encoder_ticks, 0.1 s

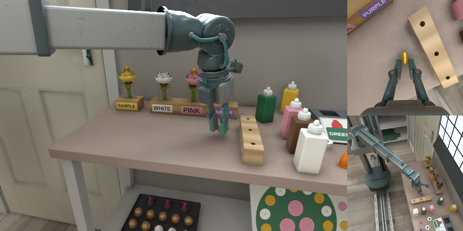R joints -34 87 161 161 7 -74 -30, 727 482 839, 12 22 -97, 88 -47 0, 17. Torso joints 615. Base. Camera 737 -37 1077, -22 90 -38, 97 23 -1
1666,3034,161,161,2129,1206,1710,17,615,0,0,2048

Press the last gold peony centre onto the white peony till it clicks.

1633,3079,164,164,2074,1127,1920,7,615,0,0,2048
